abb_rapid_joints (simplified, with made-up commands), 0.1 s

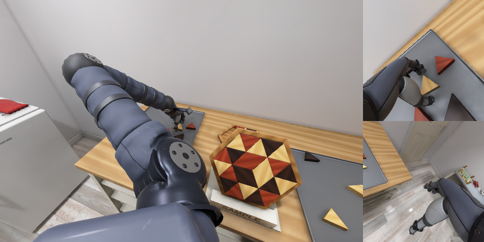R joints 97 38 -56 89 -114 102 -139, 598 -215 341, 0 0 -100, 100 0 0, 96, tips 15 -12 123, 21 106 124, 4 106 125, -13 107 122, -28 104 102. L joints 58 134 -100 111 57 -25 66, 161 694 28, 0 0 -100, -52 -85 0, 64, tips 15 -7 124, 24 -86 125, 6 -87 125, -10 -40 66, -22 -39 60. Torso joints 640. Base. Head 80 37. Camera 66 86 525, 14 78 -61, 98 -18 0
T_ROB_R: MoveAbsJ [96.9,38.4,-56.2,89.0,-113.9,102.5,-139.0], v10, fine, tool0;
T_ROB_R: g_MoveTo 96.0;
T_ROB_R: Set_thumb [15.0,-12.0,123.1];
T_ROB_R: Set_index [21.1,105.6,124.2];
T_ROB_R: Set_middle [4.0,106.3,125.3];
T_ROB_R: Set_ring [-12.5,106.7,121.6];
T_ROB_R: Set_little [-28.1,104.4,102.2];
T_ROB_L: MoveAbsJ [57.9,133.8,-99.6,111.1,57.2,-25.2,66.1], v10, fine, tool0;
T_ROB_L: g_MoveTo 63.9;
T_ROB_L: Set_thumb [15.2,-7.3,124.5];
T_ROB_L: Set_index [23.6,-85.8,125.5];
T_ROB_L: Set_middle [6.0,-86.7,125.4];
T_ROB_L: Set_ring [-10.0,-39.8,66.0];
T_ROB_L: Set_little [-21.5,-38.6,59.6];
Set_torso [640.1];
Set_base [0.0,0.0,0.0];
Set_head [79.7,37.2];

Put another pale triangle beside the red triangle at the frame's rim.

T_ROB_L: MoveAbsJ [58.7,133.4,-100.4,110.9,55.9,-25.5,66.8], v40, fine, tool0;
T_ROB_L: g_MoveTo 64.1;
T_ROB_L: Set_thumb [15.3,-7.0,124.5];
T_ROB_L: Set_index [23.6,-86.0,125.5];
T_ROB_L: Set_middle [5.9,-86.6,125.4];
T_ROB_L: Set_ring [-10.1,-40.6,65.7];
T_ROB_L: Set_little [-21.3,-38.6,59.7];
